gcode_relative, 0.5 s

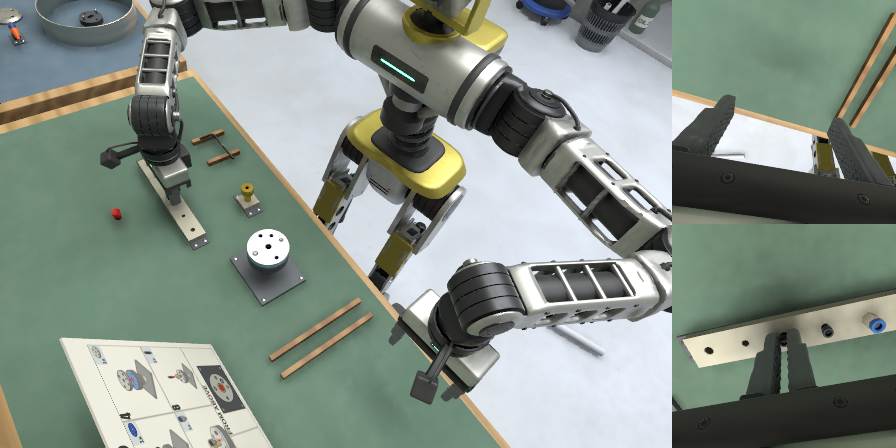R 448 -233 36, 1 0 -100, -18 -98 0, 8. L 422 331 172, 0 0 -100, -10 -100 0, 90. Base. Camera 699 308 756, -50 -31 -81, -67 73 14

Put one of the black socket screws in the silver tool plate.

T1 G91 G1 X-5.9 Y28.4 Z39.2 A-0.3 B0.1 C12.6 S0.4
